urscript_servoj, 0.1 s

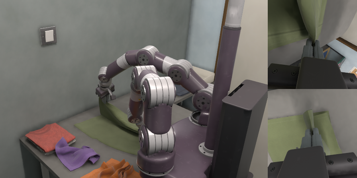R joints -9 55 9 64 -33 41 41, 649 -172 916, 32 -31 -90, -19 -95 26, 6. L joints -39 6 78 72 85 39 -52, 266 -153 862, -20 -64 -74, -17 -72 67, 6. Torso joints 702. Base. Camera -349 848 1667, 55 -71 -43, -78 -62 2
servoj([-0.1646, 0.9553, 0.1580, 1.1138, -0.5766, 0.7109, 0.7162]) # right
rq_move(238) # right
servoj([-0.6746, 0.1125, 1.3648, 1.2616, 1.4760, 0.6786, -0.9056]) # left
rq_move(238) # left
set_torso([0.702])
set_base([0.000, 0.000, 0.0000])

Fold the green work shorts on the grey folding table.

servoj([-0.1701, 0.9637, 0.1573, 1.1059, -0.5787, 0.7135, 0.7225]) # right
rq_move(237) # right
servoj([-0.6687, 0.1152, 1.3697, 1.2586, 1.4768, 0.6815, -0.9136]) # left
rq_move(235) # left
